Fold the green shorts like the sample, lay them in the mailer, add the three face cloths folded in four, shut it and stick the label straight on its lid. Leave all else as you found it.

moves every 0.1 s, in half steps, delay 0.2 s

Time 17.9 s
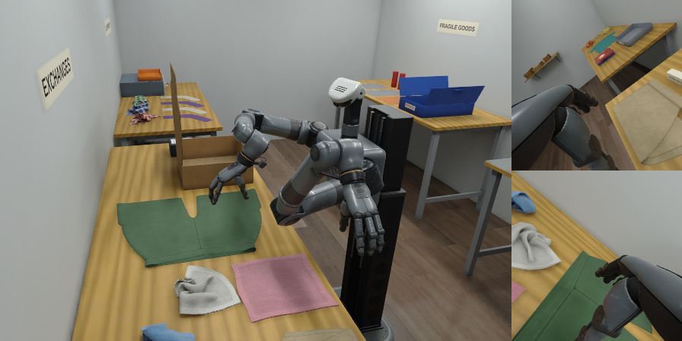C524 R475665558500600500403500477096t517487622i529606623m506607625r482607621e496623654 L558639456502600491477509597096t517513622i529394623m506393625r482393621e524660529

hold
hold
hold
hold
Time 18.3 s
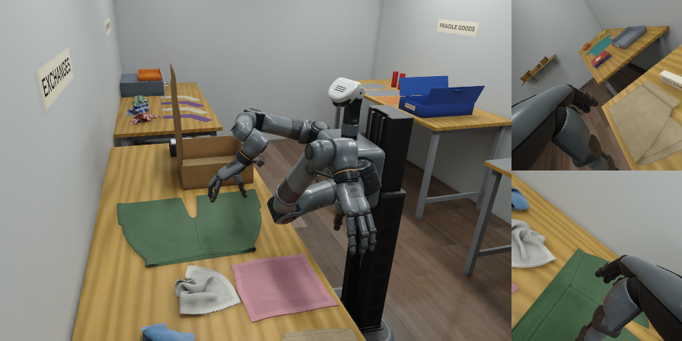C524 R475666559500600500402500478096t517487622i529606623m506607625r482607621e496623654 L557639456502600491479509597096t517513622i529394623m506393625r482393621e523660529

hold
R500494500e500494500 L500494500e500494500
R500482500e500482500 L500482500e500482500
R500470500e500470500 L502470500e500470500
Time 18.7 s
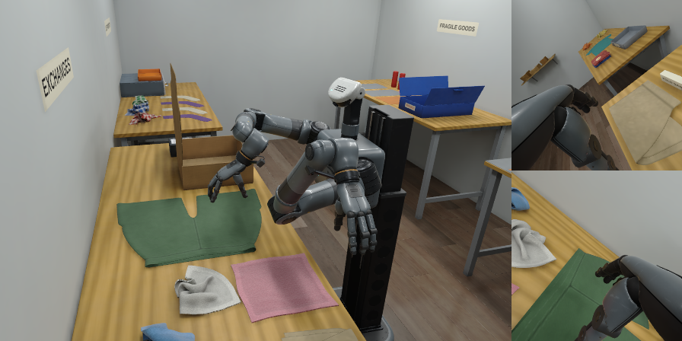C524 R475665559500600500402500478096t517487622i529606623m506607625r482607621e496623654 L557639456502600491479509597096t517513622i529394623m506393625r482393621e523660529

R502460502e500462500 L502460502e500460500
R502450500e500456500 L500450502e500454498
R500446500e502452500 L500446500e500448496
R500452500e500454500 L500452500e500454498
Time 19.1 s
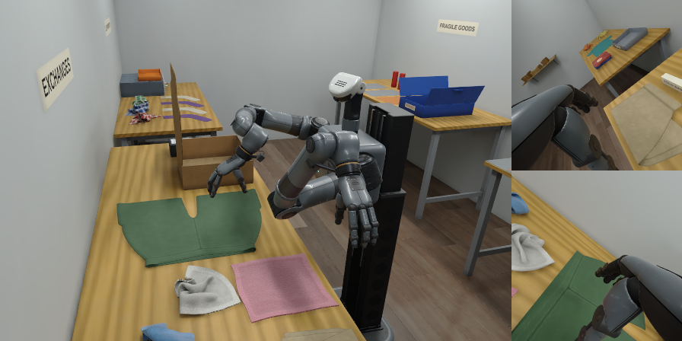C524 R475658559500600500402500478096t517487622i529606623m506607625r482607621e496615654 L557632456502600491479509597096t517513622i529394623m506393625r482393621e523651529

R500460500e500458500 L500460500e500460500
R500460500e500460500 L500460500e500460500
R500460500e500460500 L500460500e500460500
R500458500e500460500 L502458500e500460500
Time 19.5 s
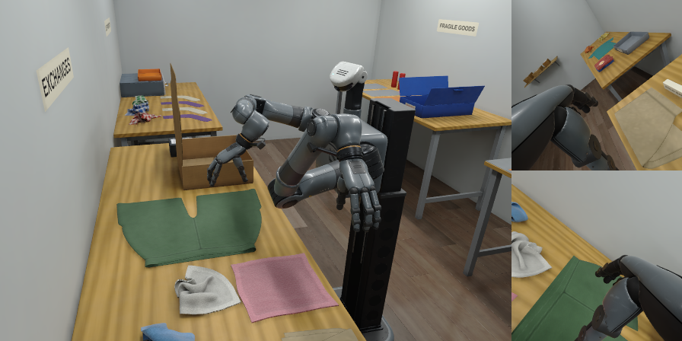C524 R475647559500600500402500478096t517487622i529606623m506607625r482607621e496605654 L557621456502600491479509597096t517513622i529394623m506393625r482393621e523641528

R500460500e500460500 L502460500e500460500
R500460502e500460500 L500460500e500460500
R500462502e500460500 L500462500e500462502
R500458500e500458500 L500458500e500460500
